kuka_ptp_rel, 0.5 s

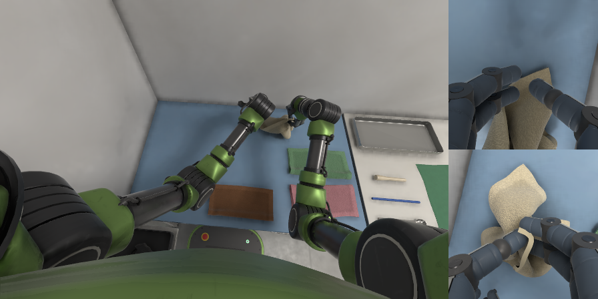R joints 7 10 103 27 -67 140, 630 -235 907, 26 0 -97, -83 -51 -22, 0, tips 0 -5 141, 12 5 144, -12 7 144. L joints -33 26 77 -25 -59 -149, 640 -82 876, 17 0 -99, 98 -11 17, 8, tips 0 14 144, 12 -10 147, -12 -10 147. Torso joints 627. Base. Head 6 63. Camera 97 5 1612, 45 5 -89, 10 -99 0

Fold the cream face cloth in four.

L: PTP_REL {A1 -1.27, A2 7.37, A3 -12.50, A4 -7.05, A5 -6.67, A6 17.52}
L: GRIP(38.1)
L: SET_thumb({thumb_x 0.0, thumb_y 6.2, thumb_z -0.4})
L: SET_index({index_x 0.0, index_y -5.8, index_z -1.2})
L: SET_middle({middle_x 0.0, middle_y -5.8, middle_z -0.9})
